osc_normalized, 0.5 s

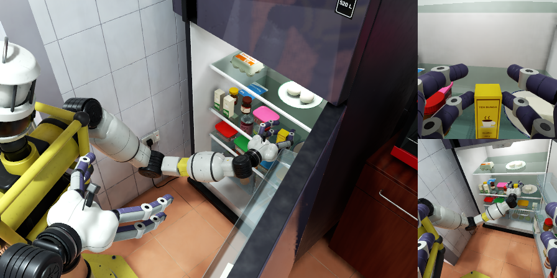R 477 -43 1330, -3 91 -41, 97 -7 -22, 202, tips 29 -117 235, 29 116 235, -29 116 235, -29 -116 235. L 753 909 763, 35 93 -7, 94 -35 0, 68, tips 29 47 235, 29 -47 234, -29 -34 239, -29 36 240. Camera 896 -524 2120, -25 66 -71, 93 36 0

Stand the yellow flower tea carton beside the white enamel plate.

[0.000, 0.000, 0.000, 0.000, 0.000, 0.000, -1.00, 0.000, 0.000, 0.000, 0.000, 0.000, 0.000, 0.000, 0.000, 0.000, 0.000, 0.000, 0.000, 0.015, 0.044, -0.082, 0.000, 0.000, 0.000, 0.32, 0.000, 0.000, 0.000, 0.000, 0.000, 0.000, 0.000, 0.000, 0.000, 0.000, 0.000, 0.000]
